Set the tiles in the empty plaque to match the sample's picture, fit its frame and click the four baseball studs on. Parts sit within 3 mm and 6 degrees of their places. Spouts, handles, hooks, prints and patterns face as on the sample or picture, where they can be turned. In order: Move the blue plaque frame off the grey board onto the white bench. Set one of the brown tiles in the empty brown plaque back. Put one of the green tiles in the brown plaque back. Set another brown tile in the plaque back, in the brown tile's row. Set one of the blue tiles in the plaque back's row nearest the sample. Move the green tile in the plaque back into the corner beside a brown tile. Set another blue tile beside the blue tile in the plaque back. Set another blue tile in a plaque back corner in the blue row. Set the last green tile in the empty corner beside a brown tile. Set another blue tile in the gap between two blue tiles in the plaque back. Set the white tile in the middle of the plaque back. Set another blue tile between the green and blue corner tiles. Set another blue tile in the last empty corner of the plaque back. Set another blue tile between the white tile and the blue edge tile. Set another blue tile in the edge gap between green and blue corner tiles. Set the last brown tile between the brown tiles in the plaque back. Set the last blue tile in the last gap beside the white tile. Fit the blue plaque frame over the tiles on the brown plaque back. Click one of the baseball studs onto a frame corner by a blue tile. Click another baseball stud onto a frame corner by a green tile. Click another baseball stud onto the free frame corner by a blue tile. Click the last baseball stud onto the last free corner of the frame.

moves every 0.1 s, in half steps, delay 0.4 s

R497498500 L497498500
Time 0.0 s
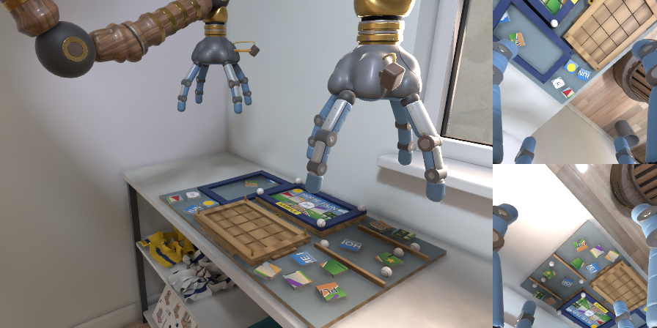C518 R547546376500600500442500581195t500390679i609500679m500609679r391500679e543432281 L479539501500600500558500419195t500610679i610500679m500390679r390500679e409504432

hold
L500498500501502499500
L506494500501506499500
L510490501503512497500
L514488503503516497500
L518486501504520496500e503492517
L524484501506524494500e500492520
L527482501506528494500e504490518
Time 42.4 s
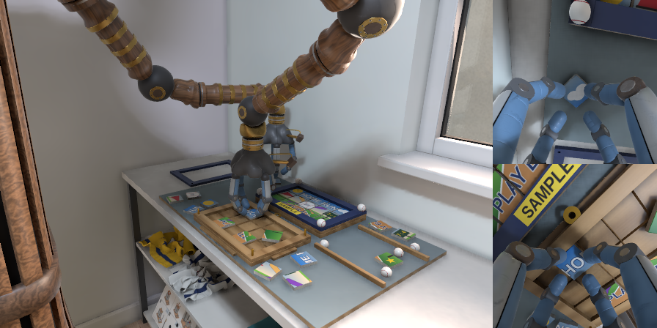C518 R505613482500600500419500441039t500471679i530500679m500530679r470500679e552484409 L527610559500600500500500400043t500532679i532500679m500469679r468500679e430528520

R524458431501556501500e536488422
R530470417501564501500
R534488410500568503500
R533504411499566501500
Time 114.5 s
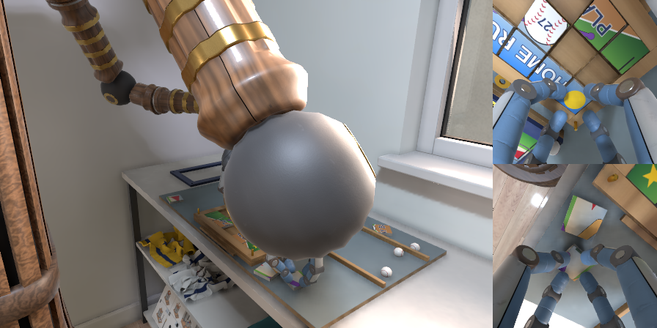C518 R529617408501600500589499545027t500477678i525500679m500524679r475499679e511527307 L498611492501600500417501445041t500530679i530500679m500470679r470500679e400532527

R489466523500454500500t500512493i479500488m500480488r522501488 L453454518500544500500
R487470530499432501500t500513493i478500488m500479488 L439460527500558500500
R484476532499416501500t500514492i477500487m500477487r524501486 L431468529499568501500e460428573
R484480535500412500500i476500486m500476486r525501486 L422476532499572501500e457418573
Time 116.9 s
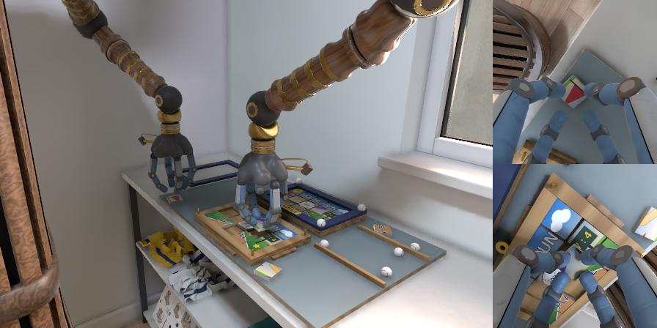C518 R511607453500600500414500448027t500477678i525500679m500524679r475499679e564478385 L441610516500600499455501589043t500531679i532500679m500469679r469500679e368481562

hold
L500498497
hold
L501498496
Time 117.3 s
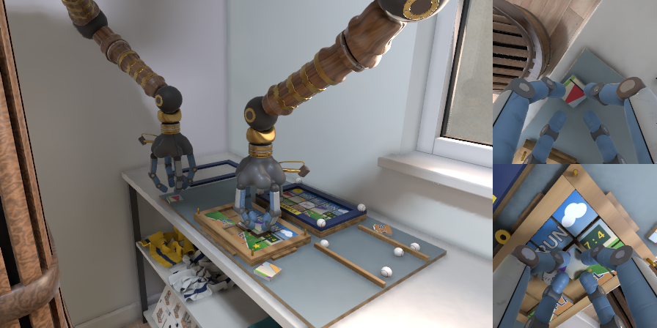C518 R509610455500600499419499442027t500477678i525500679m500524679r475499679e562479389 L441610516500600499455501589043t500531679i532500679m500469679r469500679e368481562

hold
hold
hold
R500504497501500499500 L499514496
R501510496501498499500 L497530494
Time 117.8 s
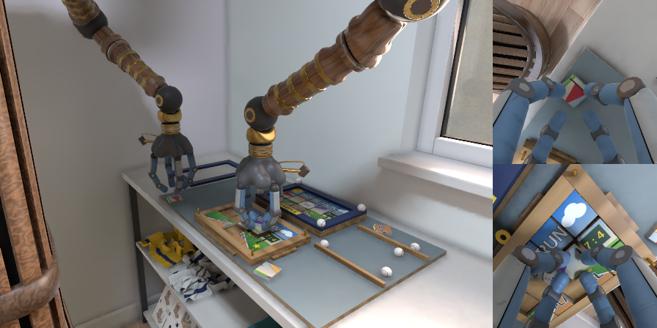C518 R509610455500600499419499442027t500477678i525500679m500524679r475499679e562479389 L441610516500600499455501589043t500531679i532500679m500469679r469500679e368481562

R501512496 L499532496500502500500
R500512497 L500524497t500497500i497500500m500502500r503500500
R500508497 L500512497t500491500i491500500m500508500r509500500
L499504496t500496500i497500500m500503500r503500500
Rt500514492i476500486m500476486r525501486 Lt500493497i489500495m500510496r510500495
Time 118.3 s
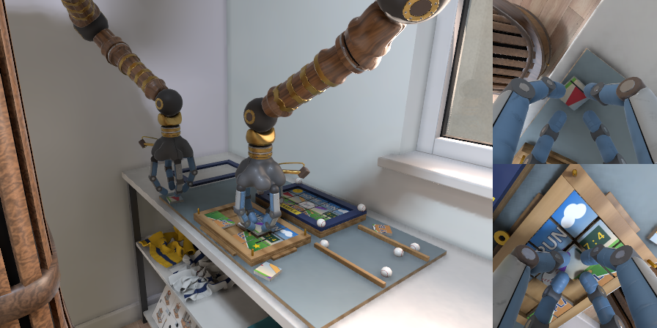C518 R510611455500600500419500442027t500477678i525500679m500524679r475499679e562480389 L441613515500600499455501589043t500531679i532500679m500469679r469500679e369483561

R497496497t500503498i491500495m500493495r509501495 Lt500485492i477500488m500522489r523500488
R499492499t500494501i503500500m500504500r497501500 Lt500477487i467500480m500532481r533500480
R501490499t500493501i505501500m500506500r495501500e503490503 Li467499480m500532481r533500480
R500492497t500492501i505501500m500507501r494502500e503490503
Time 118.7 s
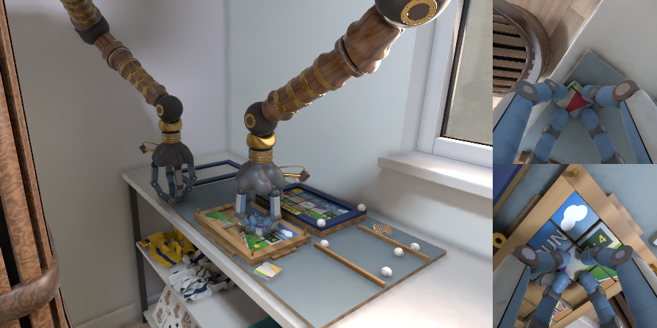C518 R510613455500600500419500441027t500477678i525500679m500524679r475499679e562481389 L441617515500600499456501590032t500525679i527500680m500473679r473500680e369486561

Rt500497501m500505501r496501501e500496503
Ri501500500m500501500r499500500
Rt500501500
hold
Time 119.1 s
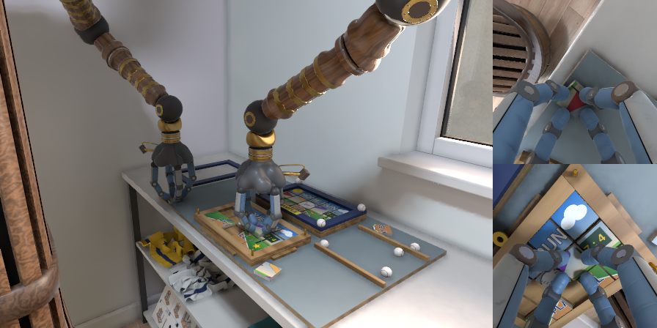C518 R510612455500600500419500441033t500473678i526500678m500526678r474499679e562480389 L441617515500600499456501590027t500523678i525501678m500476678r475500678e369486561

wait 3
R501498496
hold
R500500497
hold
R503490500t500499500i501500500m500501500r499500500 L500494497
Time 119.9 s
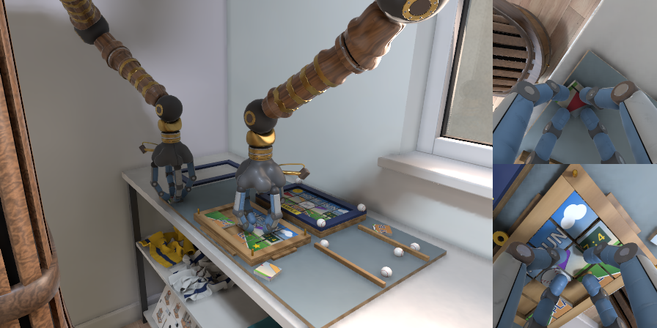C518 R510611455500600500419500441040t500470679i530500678m500530679r470500679e562480389 L441617515500600499456501590027t500523678i525501679m500476678r475500679e369485561

R510472499500502500500 L501482496
R524460499501516499500 L514468489500498500500
R541458502501540499500 L531456477500496500500
R557464503501558501500 L552454462501494501500
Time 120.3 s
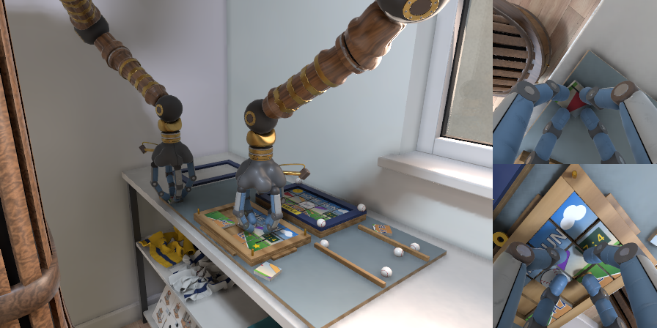C518 R510611455500600500419500441040t500470679i530500678m500530679r470500679e562480389 L441617515500600499456501590027t500523678i525501679m500476678r475500679e369485561

R568470506501570501500e510500451 L575460448501492501500
R576476506501576499500 L592470439500492500500
R582480506501576499500 L598480437500492500500
R583484507500574500500 L596492435500490500500
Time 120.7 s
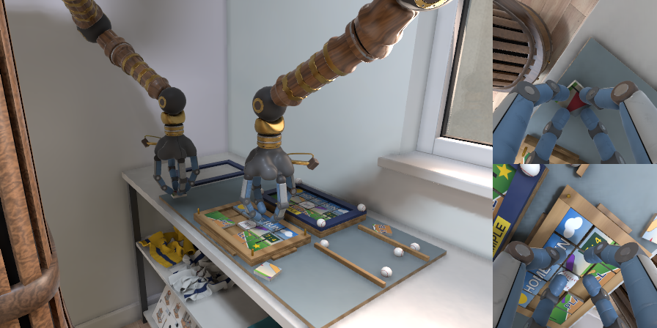C518 R517603456501600500409501460041t500469679i531500678m500531679r469500679e565476384 L446609512500600499454501589027t500523678i525501679m500476678r475500679e371484562

R588488509501572499500 L595500434501490499500
R589492507501570499500e497514477 L588508441501492499500
R589496507501570499500e496514484 L577516449501492499500
R590500509501570499500e493520490 L555522462501494499500
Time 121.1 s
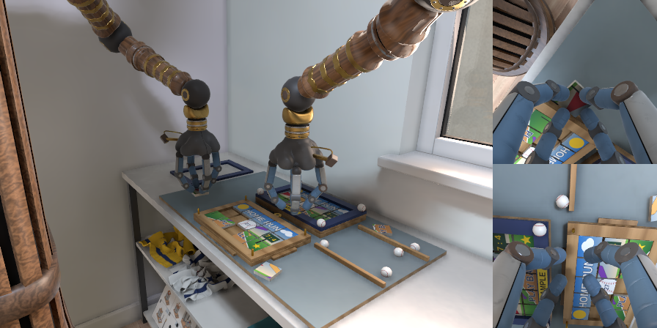C518 R535598457501600501401501517042t500469679i531500678m500531679r469500679e566477372 L467604499500600499448501585027t500523678i525501679m500476678r475500679e388492560

R589502510503570497500e492522494 L531526477
R585506509503572497500e490524501 L513520490
R583510507501572499500e489526508 L503508497
R582514509503574500500e487528516
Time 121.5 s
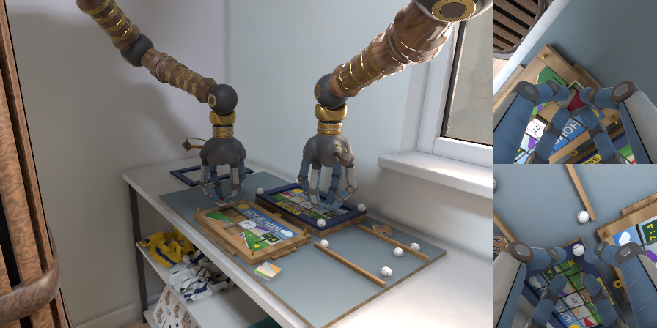C518 R555597460501600500425501566042t500469679i531500678m500531679r469500679e566481366 L485606487499600500442500582027t500523678i525501679m500476678r475500679e408503552

R578518510504576499500e486530520
R572526507503566497500e484530527
R562534506503548497500e484528535
R547536504501528499500
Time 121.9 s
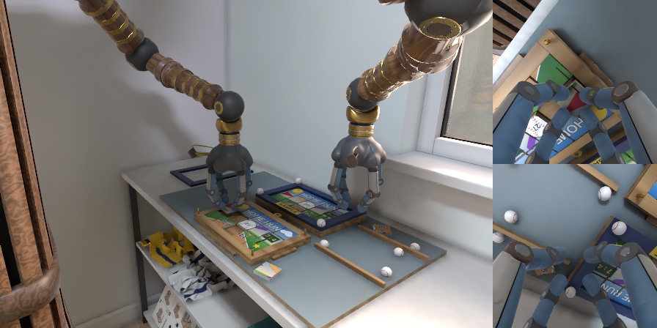C518 R575599462502600501472500596042t500469679i531500678m500531679r469500679e564486365 L488610485499600500442499582027t500523678i525501679m500476678r475500679e413506548

R525534503
R507522501501500496500
R499508501
hold
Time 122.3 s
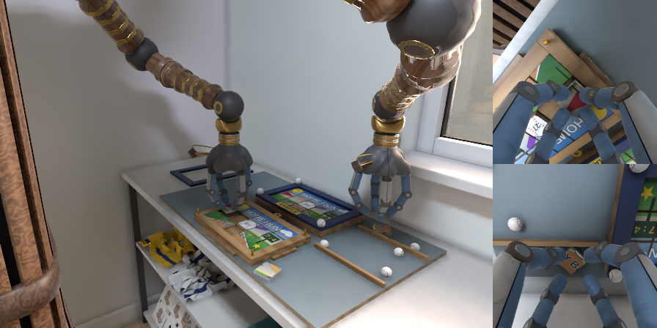C518 R591606463502600501517499598042t500469679i531500678m500531679r469500679e560492370 L488610485500600500442500582027t500523678i525501679m500476678r475500679e413506548

hold
L499498499
R499498499500500500500
hold
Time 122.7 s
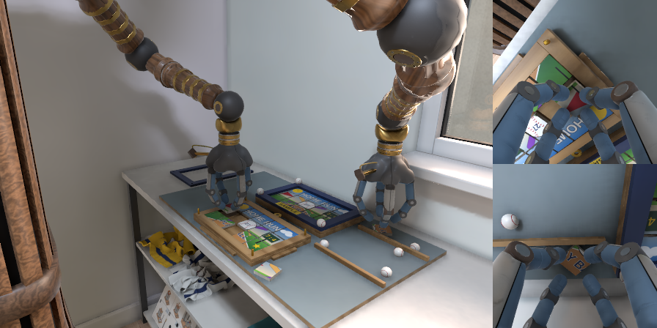C518 R593610464503600501519498598042t500469679i531500678m500531679r469500679e559495373 L488610485500600500442500582027t500523678i525501679m500476678r475500679e413506548

L497498500
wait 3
R501506501 L499506499
R504516504 L497510497
R504520504 L497512497
R504518504501500499500 L499512499
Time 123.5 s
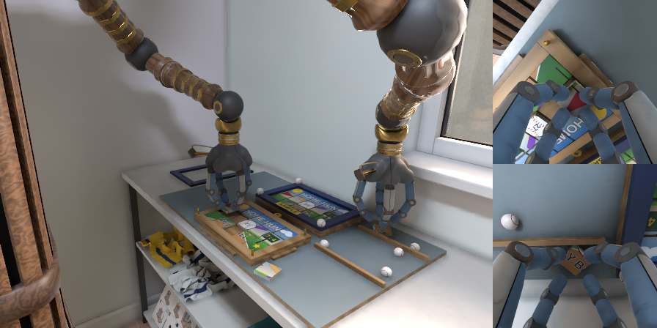C518 R593610464503600502519498598042t500469679i531500678m500531679r469500679e559495373 L488610485500600500442500582027t500523678i525501679m500476678r475500679e413506548

R503518503 L499508499
R503516500t500503500i498500500m500497500r503500500 Li468499480m500531480
R500510500t500508500i493500500m500492500r509500500 Lt500486492i476499486m500523486r525500486
Rt500504500i497500500m500498500r503500500 L499496501t500497498i492499495m500508495r509500495
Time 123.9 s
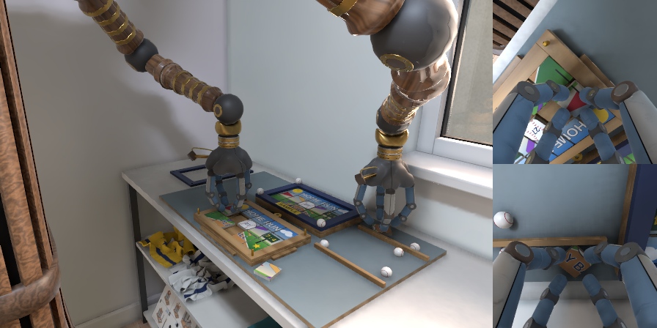C518 R594614465503600502519497598042t500469679i531500678m500531679r469500679e557496376 L488612485500600500442500582027t500523678i525501679m500476678r475500679e413507548

Rt500505497i492500497m500492496r508500496 L497492500t500506501i503499500m500496500r497500500
L499488499t500507501i505499500m500494500r495499500
Rt500506498i492500497m500492497r509500497 Lt500508502i506499501m500493502
Rt500504499i493500497m500491497r510500496 Lt500503501i504500501m500496501
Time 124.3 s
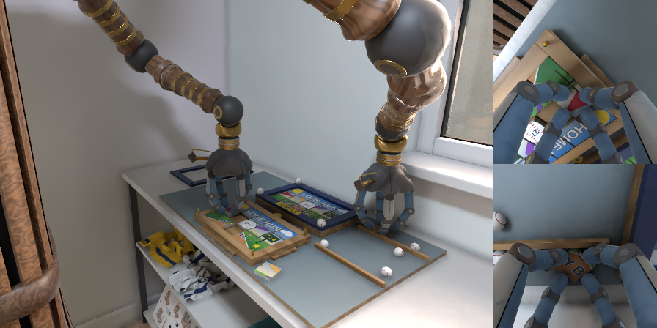C518 R594617465504600503519496598034t500474679i527500679m500527679r473500679e556499377 L488613485500600500442500582027t500523678i525501679m500476678r475500679e413508547

Rt500504499i492500497m500490496r511501496 Li501500500
Rt500505498i490500496m500489495r512501494
Ri489500495m500488494r513501493
Rt500506497i488500495m500487494r515501493
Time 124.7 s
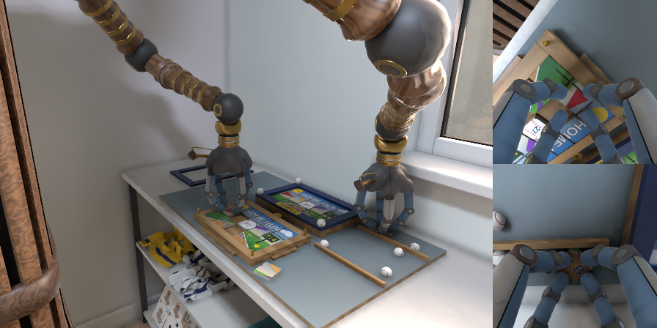C518 R594617465504600503519496598028t500478677i525500677m500525678r474499679e556499377 L488612485500600500442500582040t500530679i530500679m500470679r471500678e413507548

Rt500507497i487500494m500485493 L499496501
R500492497t500508496i486500493m500484492r517501491 L496480507
R500484497i485500493m500483492r518501491 L494464520
R499474499500498500500t500509495i484500491m500482490r519500490 L489458545
R496462499501500499500t500510495i483500491m500481490r520500490e514480494 L481456572t500503499i503500500m500497500r497500500e463450539
R487456496500504500500t500511494i481500490m500480489r521501489 L476462592t500508499i508500500m500492500r492500500e452444542
R473456496499510501500i480500489m500479488r523501487 L473470606t500513500i514500500m500486500r487500500e442446538
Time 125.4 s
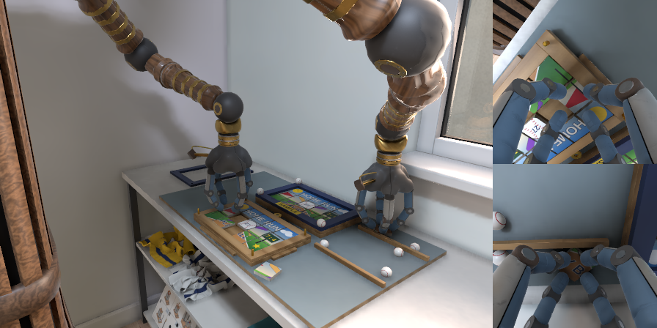C518 R594617465504600503519496598028t500478677i524500678m500525679r474500679e556498376 L488610486500600500442500582040t500530679i530500679m500470679r470500679e412506549

R451460496499530504500t500512493m500478488r524501487 L473478612500500500500t500516500i517500500m500483500r483500500e442450532
R432464494500552506500t500513493i478500488m500477487r525501486 L474484613t500518500i519500500m500481500r481500500e445452527
R417474493501566504500t500514492i477500487m500476486r526501485e475548466 L474488613t500518500i519500500m500481500r481500500e450456521
R410480491501572504500t500515491i476500486m500475485r527501484e463566466 L473492612t500518500i519500500m500481500r481500500e455462517
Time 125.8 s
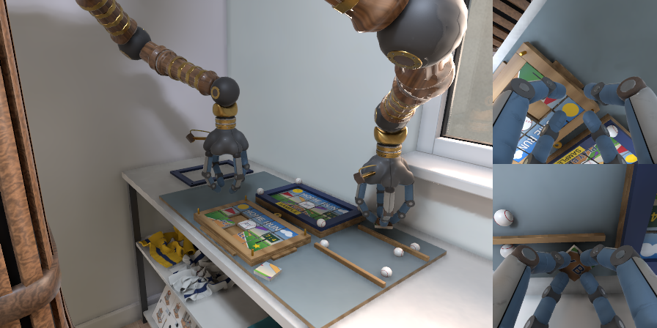C518 R593610465505600504520495598027t500478678i524500678m500525679r474499679e559495372 L485601500500600500442500582045t500533678i532500678m500468679r468500679e404496557

R401486491503574506500i475500485m500474484r528501484e466558474 L473496612t500518500i519500500m500481500r481500500e460468511
R398488491501572504500t500516491i474500485m500472484r529501483e466550480 L474498613i514500500e466472508
R395494491500568506500t500517490i473500484m500471483r530501482e460554486 L474502613e472478506
R395498491500566506500i472500483m500470482r531501481e458558489 L474504613e479482504
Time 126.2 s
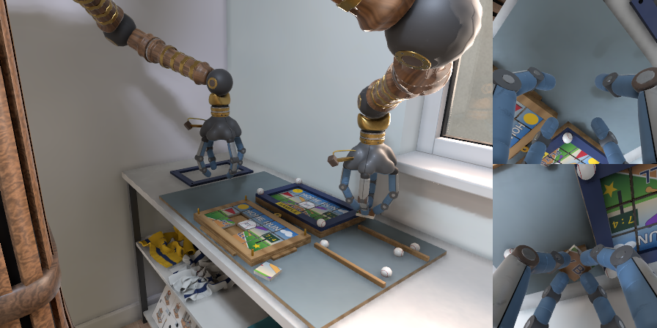C518 R579603464504600503553495585027t500478678i524500678m500525679r474499679e558498364 L479597526500600500442500582087t500554679i553500679m500447679r447500679e390485563

R394500493501566504500t500518489i471500482m500469481r532501480e451560490 L474508610e486490503
R393502491500566503500t500519488i470500481m500468480r533501479e443564494 L474514610501498499500m500499500e492496500
R397504490499564504500e438564497 L476520606
R398506491499562504500e443554500 L476526600
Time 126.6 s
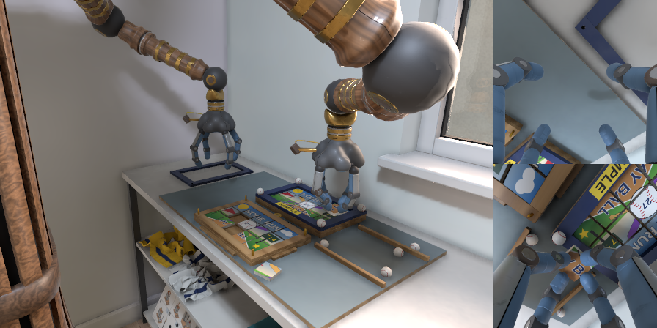C518 R557600462502600503590497544027t500478677i524500678m500525679r474499679e549510358 L473597552500600500442500582122t500571679i571500679m500429679r429500679e381479565

R400510490500566503500e442550501 L480532588
R400512490500568503500e426558500 L484538569
R401514491500570503500e409564503 L490538541
R404516491499572501500 L494530517
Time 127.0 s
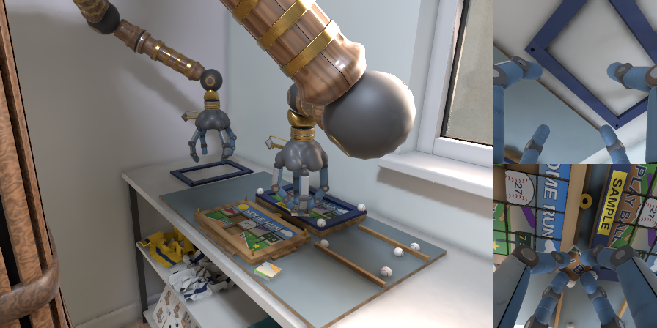C518 R534601461501600502600499495027t500478677i524500678m500525679r474499679e537525355 L468601577501600499442501581124t500572679i572500679m500428679r429500679e378477565

R411518490499562501500e395556505 L497516503
R424520491499546501500e414542504 L500504497
R446522494499526501500
R467522496
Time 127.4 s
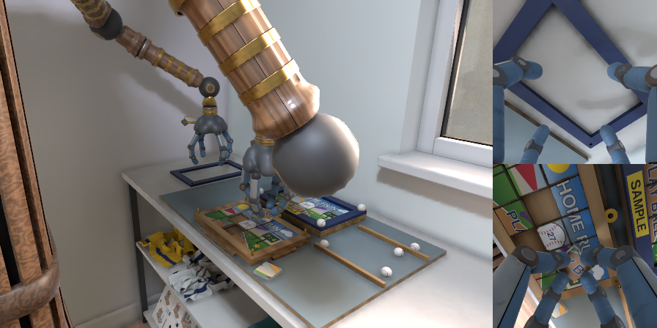C518 R511603460500600502584501445027t500478677i524500678m500525679r474499679e520538354 L464609593501600499442501581124t500572679i572500679m500428679r429500679e380482564

R487514496t500518490i472500483m500470482r531501481 L501498499
R496504496t500513493i478500488m500477487r524501487
hold
hold
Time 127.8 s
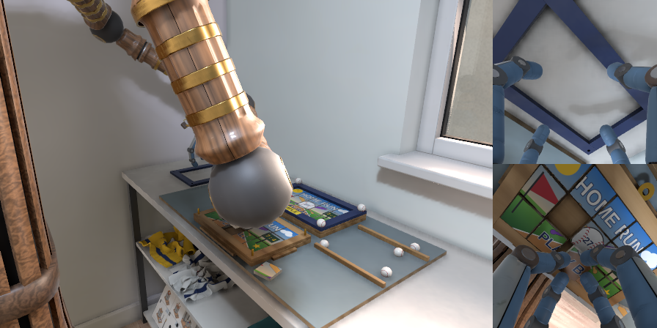C518 R494608458499600501559502419027t500478677i524500678m500525679r474499679e502547353 L464612594501600500442501581124t500572679i572500679m500428679r429500679e381484563

hold
hold
hold
L501496496
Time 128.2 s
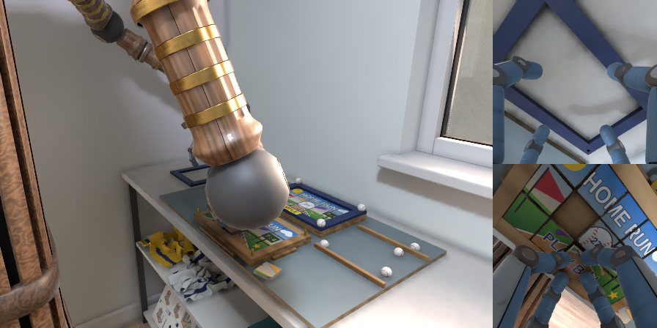C518 R493610458499600501558501419027t500478677i524500678m500525679r474499679e502547353 L464612594501600500442500581124t500572679i572500679m500428679r429500679e381484563

hold
hold
hold
R499504499499496499500 Lt500505500i505500500m500495500r495500500
R499510499497492497500 Lt500511500i510500500m500490500r489500500
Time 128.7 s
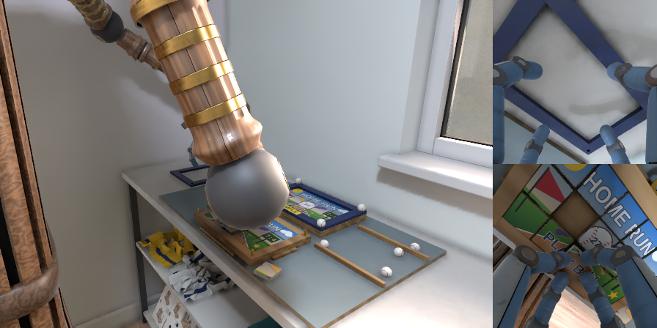C518 R493610458499600501559501419027t500478677i524500678m500525679r474499679e502547353 L464612594501600500442500581124t500572679i572500679m500428679r429500679e381484563

R500514497 Lt500515500i515500500m500485500r484500500
R499512496 Lt500517500i518500500m500482500r482500500
R499508496 Lt500513500i515500500m500485500r485500500
Ri479500488 Lt500508500
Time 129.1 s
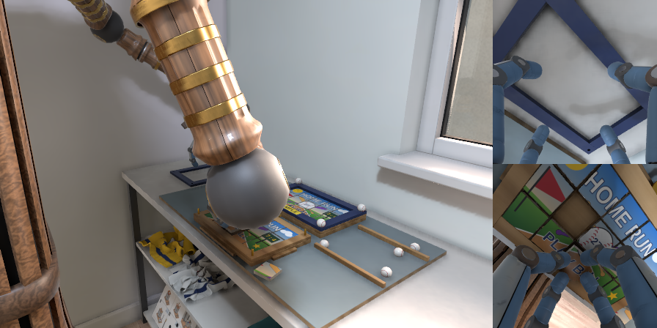C518 R493611458500600500560500420027t500478677i524500678m500525679r474499679e502547354 L464612594501600500442500581129t500574679i574500679m500426679r426500679e381484563

Rt500508495i485500491m500484490r518501490 Lt500504500
R497496497t500499499i496500497m500495497r506501496
R499492499t500493501i504500500m500504500r497501499
R500486497t500494502i504501501r497501500
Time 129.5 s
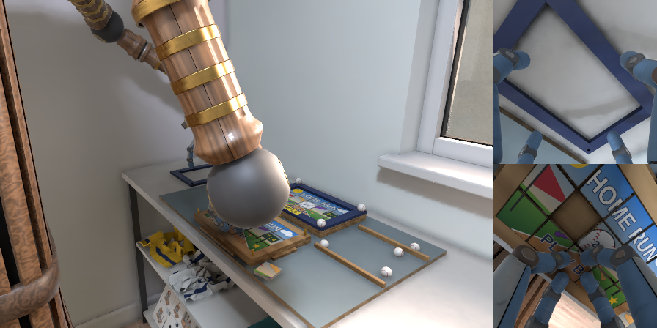C518 R493613458500600500561500421027t500478677i524500678m500525679r474499679e502547354 L464612594501600500442500581167t500593679i593500679m500407679r407500679e381484563

R501474493t500492502i507501502m500509502r493501501
R506464486500498500500t500496501i505501501m500505501r495500501
R514456469500492500500i503500500
R526452449500486500500
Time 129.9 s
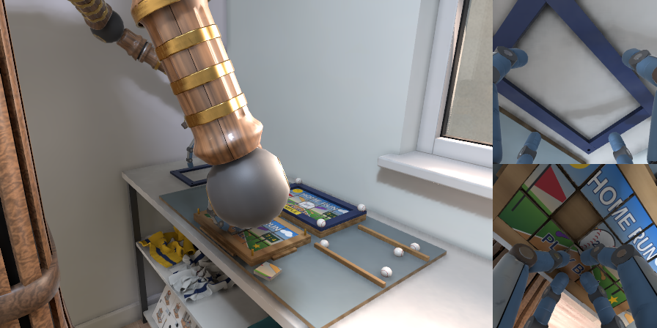C518 R493612458500600500561500421031t500474678i526499678m500525678r474500678e502547354 L464612594501600500442500581171t500596679i595500679m500405679r405500679e381484563

R536458431500482500500
R541472414500480500500e560456424
R544486408499480501500e558448414
R546496407499480501500
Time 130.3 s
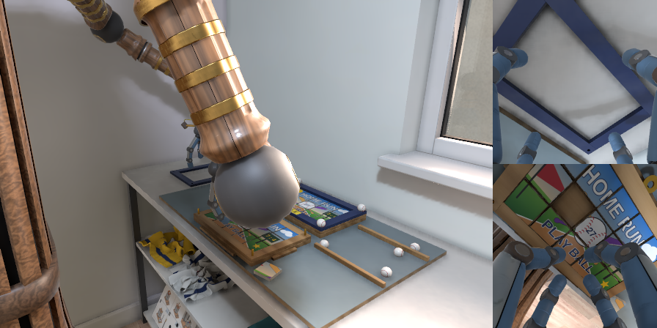C518 R495604454501600500565500424043t500469679i531500679m500531679r469500679e505545351 L464612594501600500442500581171t500596679i595500679m500405679r405500679e381484563

R544508408499480501500
R543522412499480501500
R536534428499482501500
R526540444499488501500
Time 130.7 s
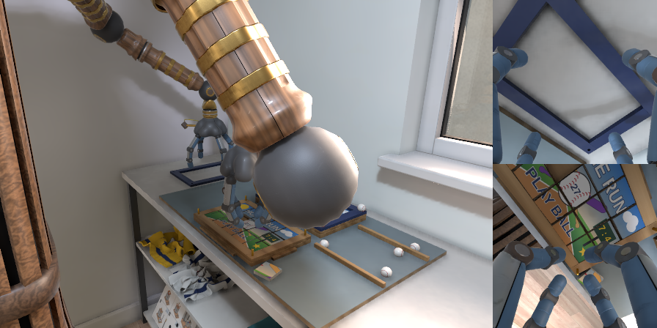C518 R504598435501600501576500434043t500469679i531500679m500531679r468500679e517536334 L464612594501600500442500581171t500596679i595500679m500405679r405500679e381484563

R514538466
R507530484
R503516494500500500500
hold
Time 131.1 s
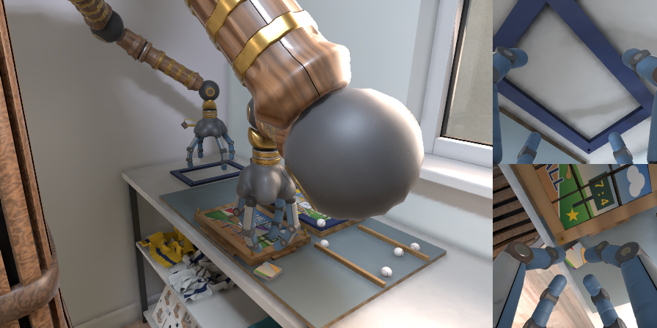C518 R513604418500600500584500446043t500469679i531500679m500531679r468500679e523524316 L464612594501600500442500581171t500596679i595500679m500405679r405500679e381484563

hold
R499516499
R497532497500502500500e499506507
R497532497
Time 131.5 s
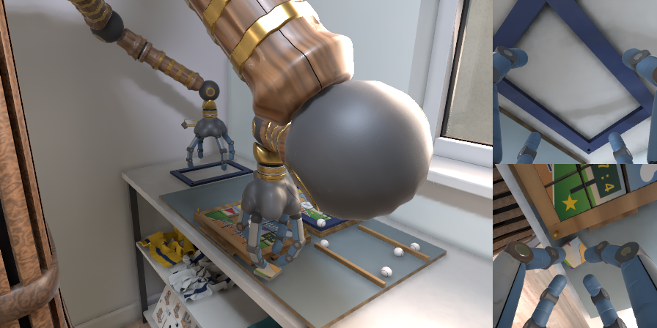C518 R514610415500600500585500447043t500469679i531500679m500531679r468500679e523522312 L464612594501600500442500581171t500596679i595500679m500405679r405500679e381484563

R499524499501502499500t500503500i498500500m500497500r503500500
R500514497t500509500i492500500m500491500r509500500
R500504497t500507500i494500500m500494500r506500500
R500500497500506500500t500507497i491500497m500490496r510500496
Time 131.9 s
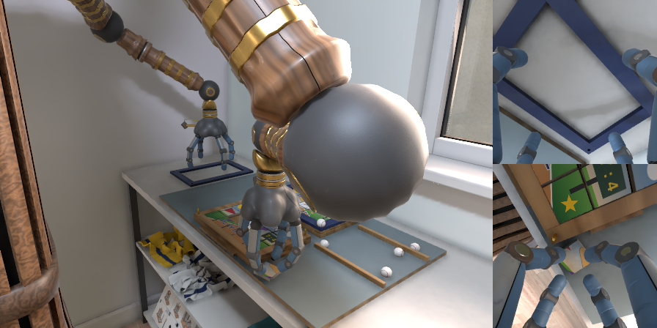C518 R514614415500600500584500446043t500469679i531500679m500531679r468500679e522523313 L464612594501600500442500581171t500596679i595500679m500405679r405500679e381484563

R500502497499514499500t500509495i487500494m500486493r513500494
R500502497499516499500t500508496i486500494r512500494
R500502497500514500500t500509496i485501493m499486493r513500493
R500502497500508500500t500509496i484502493m499485493r514499493
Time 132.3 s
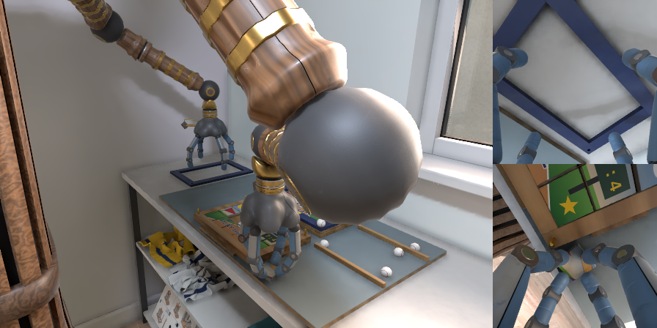C518 R514617416501600501584500445030t500476679i527500679m500526679r475500679e521524313 L464612594501600500442500581171t500596679i595500679m500405679r405500679e381484563

Rt500510495i483502492m498484492r516498492
Rt500511495i482502491m498483491r517498492
Rt500512494i481502490m498482490r518498491
R500500497i480502490m498480490r519498490
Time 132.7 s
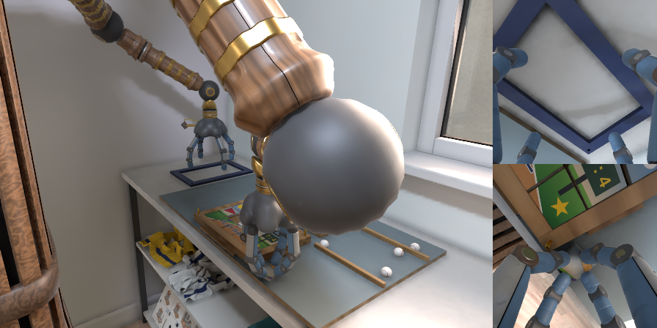C518 R514617416501600500577499437027t500477678i526498679m502524678r476502678e518526313 L464612594501600500442500581171t500596679i595500679m500405679r405500679e381484563

R499490499t500513493i479502489m498479489r520498489
R497474503t500514492i477502488m498478488r521498488
R493456516500502500500t500515492i476502487m498477487r522498488
R489444531500504500500r523498487
R480442559500508500500t500516491i474502485m499475485r524498486e501528558
R473446586500512500500t500517490i473502484m499474484r525498485
